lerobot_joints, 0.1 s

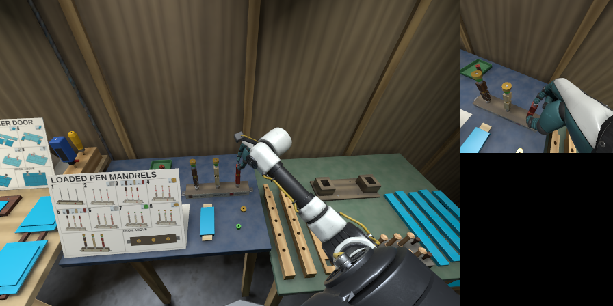R joints 9 38 107 31 -71 48, 510 -389 1012, 19 32 -93, 87 -49 1, 17, tips 16 24 125, 15 69 126, 7 43 74, -10 40 66, -21 39 60. Torso joints 447. Base. Head -33 41. Camera 62 -52 1557, 63 -41 -66, -55 -84 0
{"j1.pos": 8.7, "j2.pos": 38.1, "j3.pos": 107.1, "j4.pos": 30.6, "j5.pos": -70.5, "j6.pos": 47.6, "grip.pos": 18, "thumb_x.pos": 15.6, "thumb_y.pos": 24.0, "thumb_z.pos": 124.6, "index_x.pos": 15.3, "index_y.pos": 69.1, "index_z.pos": 125.5, "middle_x.pos": 6.5, "middle_y.pos": 43.5, "middle_z.pos": 74.0, "ring_x.pos": -9.8, "ring_y.pos": 40.1, "ring_z.pos": 65.8, "little_x.pos": -21.5, "little_y.pos": 39.3, "little_z.pos": 59.6, "t1.pos": 446.6, "forward.pos": 0.0, "left.pos": 0.0, "turn_left.pos": 0.0, "pan.pos": -33.3, "tilt.pos": 41.4}

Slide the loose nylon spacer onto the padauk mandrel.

{"j1.pos": -1.5, "j2.pos": 36.6, "j3.pos": 113.1, "j4.pos": 26.0, "j5.pos": -66.1, "j6.pos": 51.5, "grip.pos": 18, "thumb_x.pos": 15.5, "thumb_y.pos": 23.8, "thumb_z.pos": 124.6, "index_x.pos": 15.2, "index_y.pos": 68.7, "index_z.pos": 125.5, "middle_x.pos": 6.5, "middle_y.pos": 43.6, "middle_z.pos": 74.2, "ring_x.pos": -9.9, "ring_y.pos": 40.1, "ring_z.pos": 65.9, "little_x.pos": -21.3, "little_y.pos": 39.3, "little_z.pos": 59.7, "t1.pos": 446.6, "forward.pos": 0.0, "left.pos": 0.0, "turn_left.pos": 0.0, "pan.pos": -33.4, "tilt.pos": 41.4}
